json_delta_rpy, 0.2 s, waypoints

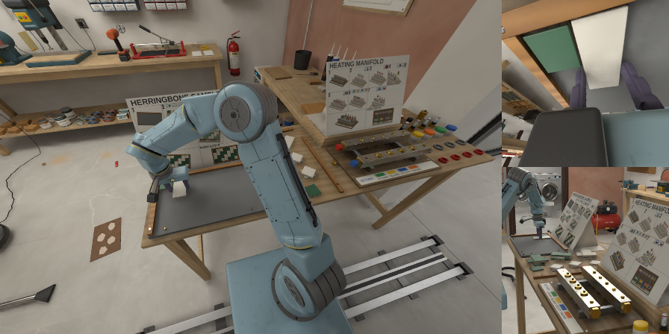R 436 354 31, 1 -1 -100, 0 -100 1, 48. Base. Head -15 47. Camera 17 165 533, 66 -17 -73, -25 -97 0

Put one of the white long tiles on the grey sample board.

{"arm": {"position": {"x": 0.9, "y": -0.2, "z": -1.0}, "rotation": {"roll": 0.0, "pitch": -0.1, "yaw": 0.0}, "grip": 0.80}, "base": {"forward": 0.0, "left": -0.1, "turn_left": 0.0}}
